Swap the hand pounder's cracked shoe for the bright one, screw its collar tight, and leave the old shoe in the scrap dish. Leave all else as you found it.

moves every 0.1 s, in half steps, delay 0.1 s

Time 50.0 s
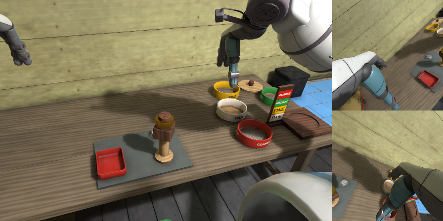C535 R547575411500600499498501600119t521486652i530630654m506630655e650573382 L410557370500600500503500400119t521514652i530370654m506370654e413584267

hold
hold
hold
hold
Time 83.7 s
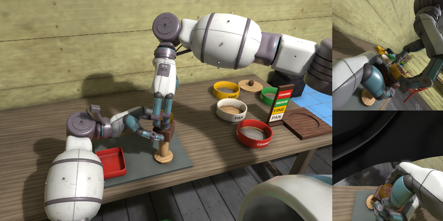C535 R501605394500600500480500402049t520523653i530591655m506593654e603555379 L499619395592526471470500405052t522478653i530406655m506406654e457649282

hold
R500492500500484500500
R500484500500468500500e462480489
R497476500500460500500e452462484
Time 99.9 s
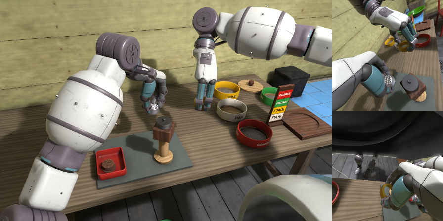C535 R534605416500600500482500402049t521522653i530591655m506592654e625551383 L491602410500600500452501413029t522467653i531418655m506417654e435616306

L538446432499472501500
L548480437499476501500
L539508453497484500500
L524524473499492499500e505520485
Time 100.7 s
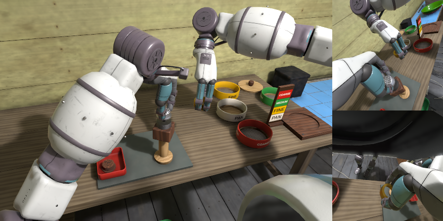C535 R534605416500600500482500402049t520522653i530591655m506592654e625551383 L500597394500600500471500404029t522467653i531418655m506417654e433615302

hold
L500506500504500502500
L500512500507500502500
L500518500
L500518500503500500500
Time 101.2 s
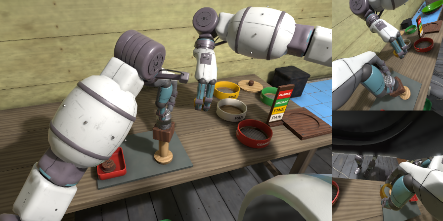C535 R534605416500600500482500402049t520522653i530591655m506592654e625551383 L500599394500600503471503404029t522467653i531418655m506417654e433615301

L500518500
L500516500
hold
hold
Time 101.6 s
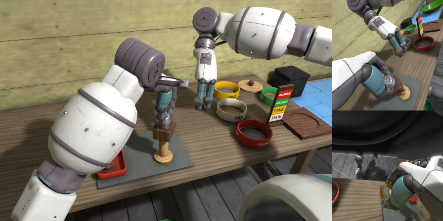C535 R534605416500600500482500402049t520522653i530591655m506592654e625551383 L500602395500600504471503404029t522467653i531418655m506417654e433617298

hold
Lt502478494i499515495m500508497
Lt501493499i500505499m500503499
Lt500501500i500499500m500499500
L500500500
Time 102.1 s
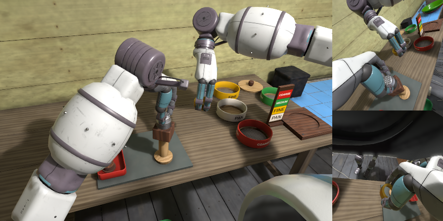C535 R534605416500600500482500402049t520522653i530591655m506592654e625551383 L500602395500600503471503404031t522468653i531417655m506417655e433617298

Li500499500m500499500
Lt500501500m500499500
Lt500502500i500497500m500497500
Rt504532493 Lt500506500i500493500m500493500
Lt500507500i499492500
Lt500504500i499496500
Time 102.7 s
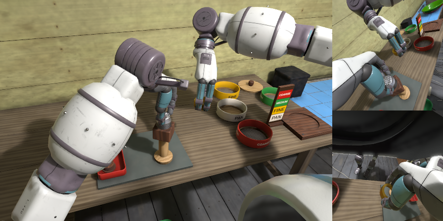C535 R534605416500600500482500402049t520522653i530591655m506592654e625551383 L500602395500600504471503404038t521472653i531413655m506413655e433617298

hold
L501498499i500500499
L501484499t500504501i500496500m500496500
L500468500501500499500t500507501i500492500m500493500
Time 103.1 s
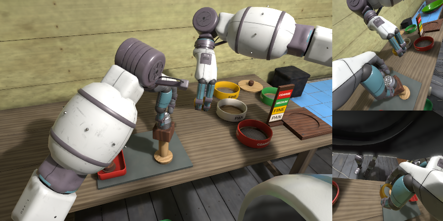C535 R534605416500600500482500402049t521522653i530591655m506592654e625551383 L501602394500600504471503404047t521476653i530409654m506408655e433617298

L491464503497500491500t500510500i500490500m500490500
L483472505495500483500t500511500i500489500m500489500
L476488506491500473500t500512500i500489500m500489500
L471500507490500466500t500509500i500491500m500491500
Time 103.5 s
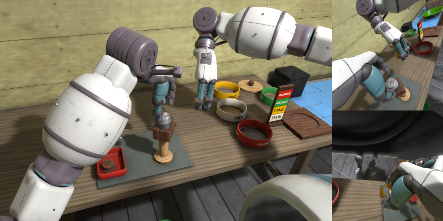C535 R534605416500600500482500402049t521522653i530591655m506592654e625551383 L499596395507600502471504404070t521487654i530396655m505396655e433615300

L468508510486500461500e516538482
L468510510486500461500
L468512510487500463500
L468512510487500463500
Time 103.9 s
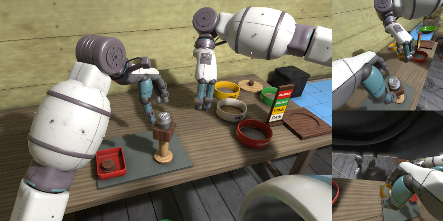C535 R534605416500600500482500402049t521522653i530591655m506592654e625551383 L494597396533594493471503404084t521494654i530389655m505390655e435622297

L470514509487500463500
L473516509487500463500
L477518508487500463500
L479520506487500463500
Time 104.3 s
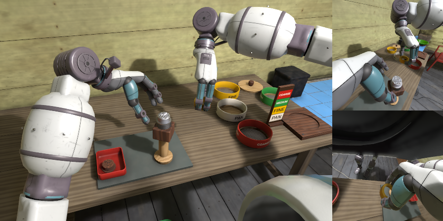C535 R534605416500600500482500402049t521522653i530591655m506592654e625551383 L489600398556581485471502404084t521494654i530389655m505390655e440628294

Rt502532492m501489497 L481524506487500463500e535540497
L483528505487500463500
L486528505487500463500
L486530505487500463500
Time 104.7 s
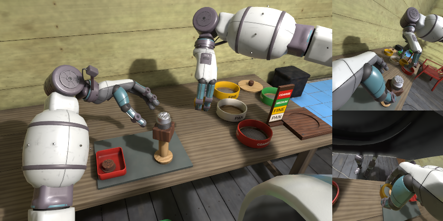C535 R534605416500600500482500402049t521522653i530591655m506592654e625551383 L486604399575562478471501404084t521494654i530389655m505390655e446636293

L487532504487500463500
L489530502489500464500
L491526503490500468500
L494522503491502473500
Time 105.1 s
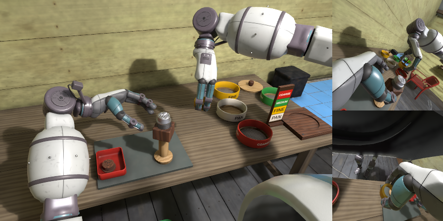C535 R534605416500600500482500402049t521522653i530591655m506592654e625551383 L484608399588539474472501404084t521494654i530389655m505390655e453643292

L496516501494502481500
L496510501495500488500
L497506500497500494500
hold
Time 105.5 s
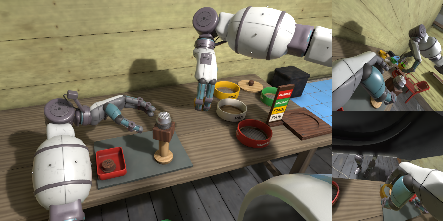C535 R534605416500600500482500402049t521522653i530591655m506592654e625551383 L484611400592526472471500404084t521494654i530389655m505390655e457646292

hold
hold
R490490493500498500500 L509512497
R477480484500494500500 L519526494500502500500t500494500i500504500m500502499
R457466472500490500500e466474493 L534532487t500499500i500501500m500501500
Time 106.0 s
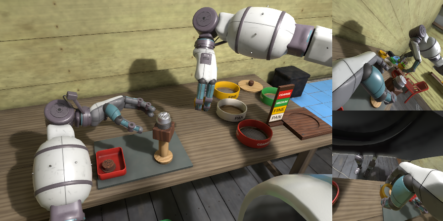C535 R533605416500600500482500402049t521522653i530591655m506592654e625551383 L484612399592526472471500404084t521494654i530389655m505390655e458647292

R445460464500488500500 L546526485t500497500i500504500m500504500
R431454452500484500500 L550520483t500497500i500505500m500505500
R421456445501480499500 L546514485
R413466442501480499500e417476478 L537510487t500501500i500501500m500501500
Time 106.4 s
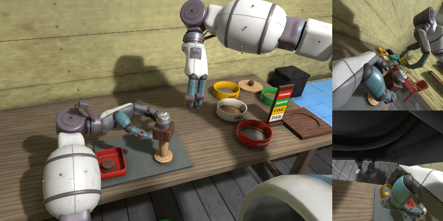C535 R523597409500600500490500400049t521522653i530591655m506592654e615547382 L492617397592526471470500405077t521491654i530394655m505393655e462651288

R410482441500480500500e415486476 L527508491t500491500i500506500m500504500
R423498449500484500500e424494477 L514504495t500501500i500501500m500501500
R438510457500488500500e440506482 L506504497t500497500i500504500m500505500e507506499
R463518475501492501500e464508490 Lt500497500i500505500m500507500
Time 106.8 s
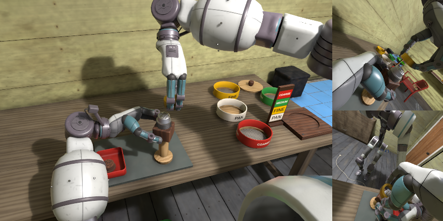C535 R506593398500600500504500400049t520522653i530591655m506592654e598544377 L498619395592526471470500405067t521485654i530399655m506397655e465654285

R481524488e480514496 Lt500492500i500509500m500510500
R494514497e497504500 Lt500490500i500511500m500506500
Lt500490500i500498500m500498500
Lt500496499i500503499m500502499
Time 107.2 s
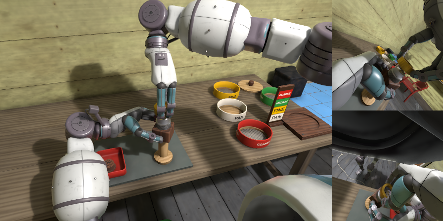C535 R501597394500600500507500400049t520522653i530591655m506592654e594546376 L498619395592526471470500405055t521481654i530406655m506405655e465654285

R500498500 Lt501485497i500512498m500507498
Lt502476494i500523496m501514497
Lt502471493i499522495
Lt502469493i499522495m501513497
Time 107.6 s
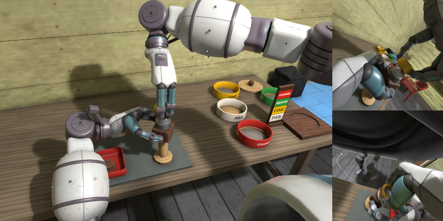C535 R501597394500600501507501400049t520522653i530591655m506592654e594546376 L498619395592526471470500405053t521479653i530406654m506405654e465654285

hold
hold
R499506499497500497500 Lt503468493
R499514499497500494500
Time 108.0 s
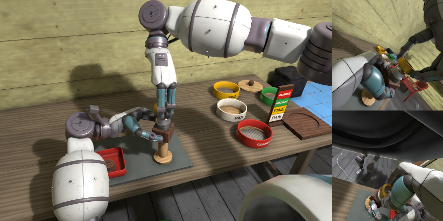C535 R501597394500600500507500400049t520522653i530591655m506592654e594546376 L498619395592526471470500405052t521479653i530407654m506406654e465654285

R499520499
R500520500499500496500t503531493i499480495
R500518500499504499500
R500516500500508500500
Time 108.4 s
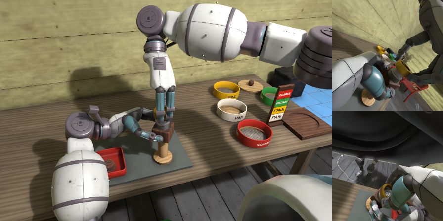C535 R501600394503600499507499400049t521522653i530591655m506592654e591548375 L498619395592526471470500405052t522479653i530407654m506406654e465654285

R500514500500514500500
R501512499500518500500
R501512499500522500500
R500510500501528501500e536504513
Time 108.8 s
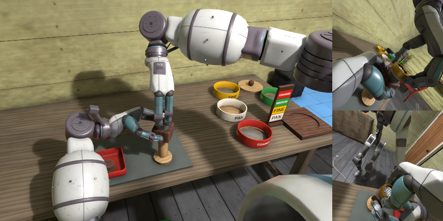C535 R500604394503600498499498400049t521522653i530591655m506592654e594550376 L498619395592526471470500405052t522479653i530407654m506406654e465654285

R501510499500532503500e546502514
R501508499501534504500e550502516
R501508499503536506500e559504516
R501504499504540504500e563500515
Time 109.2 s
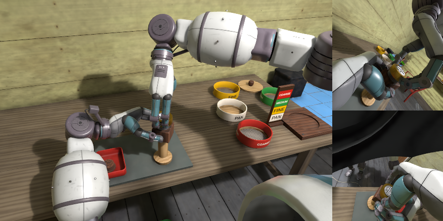C535 R501606393502600499478499402049t521522653i530591655m506592654e602551379 L498619395592526471470500405052t522479653i530407654m506406654e465654285

R501504499503554503500
R500504500500568503500e583490516
R500502500500586503500
R500502500501598501500e606458508
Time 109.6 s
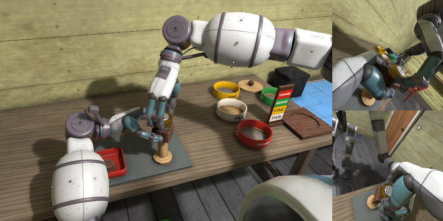C535 R500606393501600500445501416049t520522653i530591654m506592654e615550382 L498619395592526471470500405052t522479653i530407654m506406654e465654285

R500502500500598503500e592440502
R500502500501590504500
R500502500503582503500e543398485
R500502500501574501500
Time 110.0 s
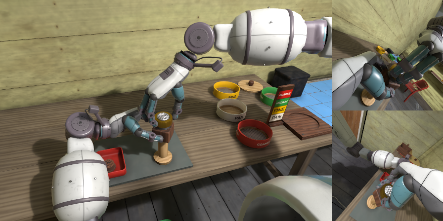C535 R500606393501600500406501466049t521522653i530591654m506592654e632539382 L498619395592526471470500405052t521479653i530407654m506406654e465654285

R500502500501566501500e496378469
R500502500501562501500e473366457
R500502500501558501500e450356443
R501504501500556500500
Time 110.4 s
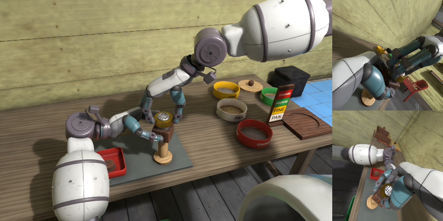C535 R499606393500600500401500513049t520522653i530591654m506592654e632515377 L498619395592526471470500405052t521479653i530407654m506406654e465654285

R501504501501554499500e443402447
R503504503501554499500e460450469
R503504503503556500500e480492494
R501504504501568499500e490530515
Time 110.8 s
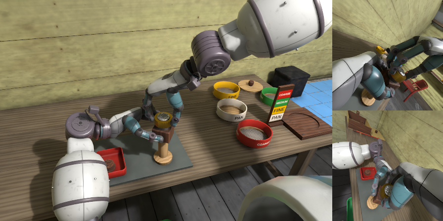C535 R499606392500600499413500549049t520522653i530591654m506592654e622496367 L498619394592526471470500405052t521479653i530407654m506406654e465654285

R500504503501580499500e488562531
R498504504501590499500e477590540
R498504504501596499500e462608541
R498502504501598499500e448622538
